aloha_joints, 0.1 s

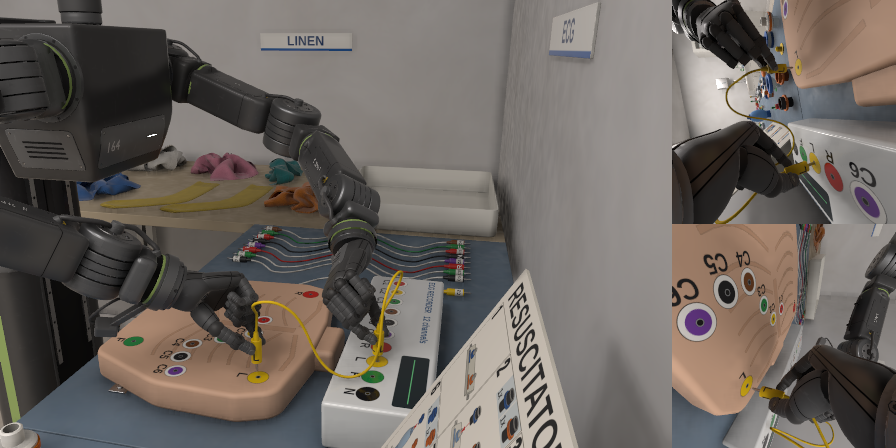R joints 99 88 -139 129 -23 -13 28, 429 -279 89, 76 -14 -64, 18 98 0, 2, tips 13 28 104, 13 49 106, 5 37 56, -8 35 49, -18 34 45. L joints 72 -7 -94 54 -74 21 82, 573 -243 99, 67 -39 -63, 51 86 0, 2, tips 13 -28 105, 13 -49 106, 5 -37 56, -8 -35 50, -18 -34 45. Torso joints 728. Base. Camera 653 -850 431, -20 93 -30, 98 21 0
[1.249, -0.115, -1.648, 0.944, -1.296, 0.362, 1.429, 0.03, 0.013, -0.028, 0.105, 0.013, -0.049, 0.106, 0.005, -0.037, 0.056, -0.008, -0.035, 0.050, -0.018, -0.034, 0.045, 1.722, 1.534, -2.425, 2.256, -0.395, -0.230, 0.495, 0.03, 0.013, 0.028, 0.104, 0.013, 0.049, 0.106, 0.005, 0.037, 0.056, -0.008, 0.035, 0.049, -0.018, 0.034, 0.045, 0.728, 0.000, 0.000, 0.000]

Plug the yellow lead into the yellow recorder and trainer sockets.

[1.248, -0.116, -1.647, 0.943, -1.296, 0.363, 1.427, 0.00, 0.014, -0.034, 0.104, 0.014, -0.042, 0.104, 0.005, -0.037, 0.056, -0.008, -0.035, 0.050, -0.018, -0.034, 0.045, 1.661, 1.531, -2.379, 2.231, -0.605, -0.205, 0.723, 0.00, 0.014, 0.034, 0.103, 0.014, 0.044, 0.104, 0.005, 0.037, 0.056, -0.009, 0.035, 0.049, -0.018, 0.034, 0.045, 0.728, 0.000, 0.000, 0.000]
